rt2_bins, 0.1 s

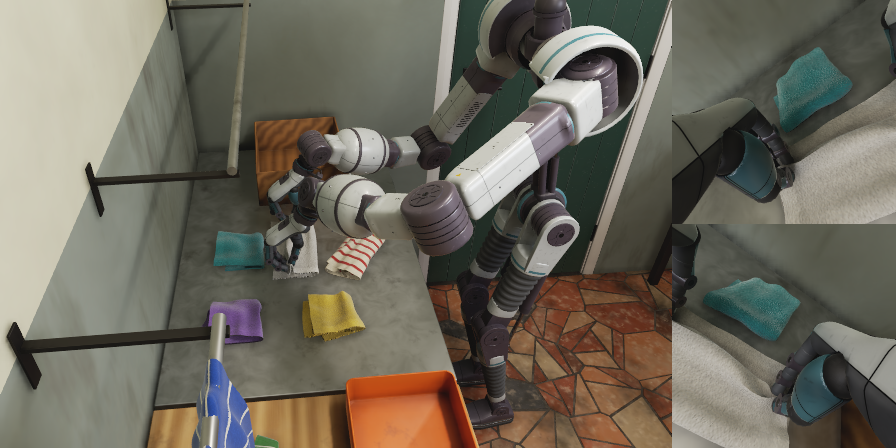R 680 -111 834, -12 0 -99, 99 0 -12, 0, tips 22 44 154, 32 63 155, 6 64 154. L 688 95 837, -12 1 -99, -99 -2 12, 1, tips 24 -50 151, 30 -72 154, 6 -71 154. Base. Camera 666 1351 1913, -7 -79 -60, -100 10 -1

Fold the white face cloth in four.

0 129 129 131 128 128 128 255 128 128 128 128 128 128 128 128 128 129 128 130 128 128 128 255 128 128 128 128 128 128 128 128 128 128 128 128
